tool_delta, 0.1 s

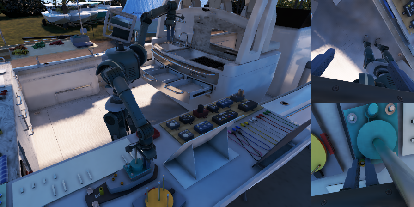R -45 771 711, 0 100 0, -56 0 83, 12. L 115 330 1574, 0 100 0, -31 0 -95, 110. Base. Camera 865, 0 51 86, 100 0 0

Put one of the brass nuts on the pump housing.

R499500502499500546495 L500500500 B500500500
